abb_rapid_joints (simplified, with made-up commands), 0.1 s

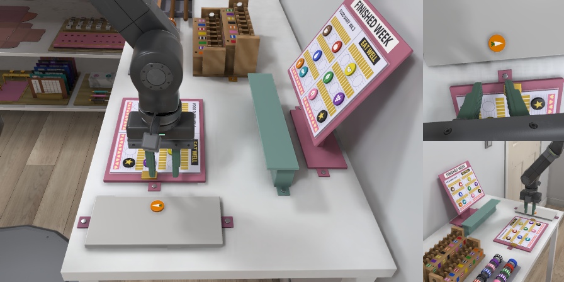R joints 7 47 96 0 37 91, 510 -123 49, 1 0 -100, -99 15 -1, 32. Torso joints 479. Camera 482 -629 564, 17 73 -66, 98 -18 5
MoveAbsJ [7.4,46.9,95.6,0.4,37.1,90.7], v10, fine, tool0;
g_MoveTo 31.9;
Set_torso [478.9];

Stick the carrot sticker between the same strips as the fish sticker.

MoveAbsJ [12.1,47.4,95.5,0.0,36.7,86.3], v300, fine, tool0;
